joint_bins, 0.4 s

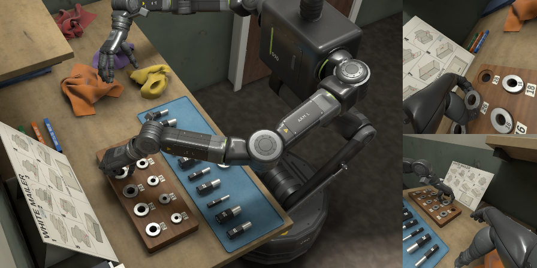R joints 48 57 -23 98 -92 69 -170, 526 -272 169, -3 46 -89, 93 34 15, 96, tips 15 -12 123, 21 106 124, 4 106 125, -13 107 122, -28 104 102. L joints 81 11 -75 54 67 -54 8, 672 3 47, 1 0 -100, -82 58 -1, 40, tips 15 -19 124, 24 -74 125, 7 -74 125, -10 -43 56, -22 -42 51. Torso joints 241. Base. Camera 920 840 1227, -35 -55 -76, -86 51 3

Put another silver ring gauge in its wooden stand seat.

128 128 128 128 128 128 128 255 128 128 128 128 128 128 128 128 128 128 128 128 128 128 128 128 128 126 131 121 128 141 112 125 155 136 130 114 131 128 115 132 128 128 128 128 128 128 128 128 128 128
